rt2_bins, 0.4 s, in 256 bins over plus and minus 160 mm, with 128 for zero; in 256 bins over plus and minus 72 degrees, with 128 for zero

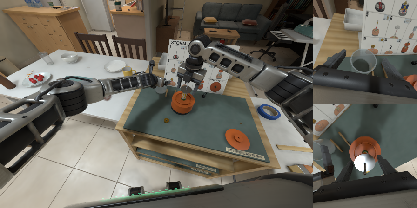R 491 -202 960, 0 0 -100, -67 -74 0, 72. L 652 -94 908, 70 -48 -53, -57 -82 0, 107. Base. Head -6 51. Camera 116 -8 1327, 63 -7 -78, -11 -99 0

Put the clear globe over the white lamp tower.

0 128 126 146 127 128 128 88 131 126 109 128 128 128 7 128 128 128 128 128
